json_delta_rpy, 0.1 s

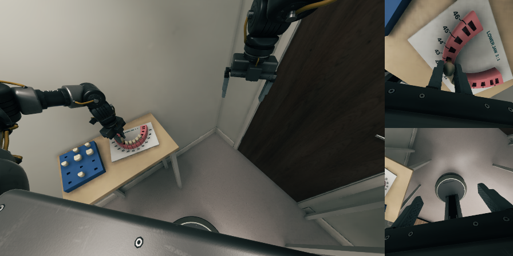R 521 -84 422, 0 0 -100, 0 -100 0, 110. L 478 472 90, -1 0 -100, 99 -17 -1, 21. Base. Camera 126 14 699, 63 11 -77, 18 -98 0

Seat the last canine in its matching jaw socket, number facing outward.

{"left": {"position": {"x": 0.1, "y": 0.2, "z": -2.4}, "grip": 0.17}}
